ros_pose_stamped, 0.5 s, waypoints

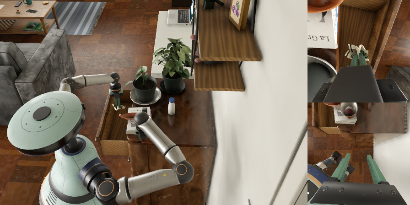R 386 -53 1026, 27 23 -93, 64 -77 0, 53. L 520 415 845, -1 -1 -100, -86 50 1, 3. Camera -210 -835 2139, 48 58 -67, 75 -66 -3
right_pose: {position: {x: 0.3857, y: -0.0525, z: 1.0264}, orientation: {x: -0.924, y: -0.336, z: -0.171, w: 0.062}}
right_gripper: {position: 0.0531}
left_pose: {position: {x: 0.5200, y: 0.4151, z: 0.8449}, orientation: {x: 0.498, y: -0.867, z: -0.001, w: 0.007}}
left_gripper: {position: 0.0030}

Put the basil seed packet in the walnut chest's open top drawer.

right_pose: {position: {x: 0.3858, y: -0.0526, z: 1.0264}, orientation: {x: -0.924, y: -0.336, z: -0.171, w: 0.062}}
left_pose: {position: {x: 0.5170, y: 0.4157, z: 0.7376}, orientation: {x: 0.497, y: -0.868, z: 0.001, w: 0.006}}
left_gripper: {position: 0.0000}
